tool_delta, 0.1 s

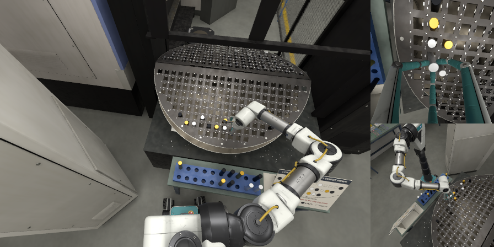R 321 1064 554, 8 95 31, 54 -30 79, 20, tips 0 -14 197, 16 9 199, -14 10 198. Base. Camera 1364, 0 88 48, 100 1 0

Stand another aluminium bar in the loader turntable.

R499491546495503500538t500538482i447469465m550471467 B500500500
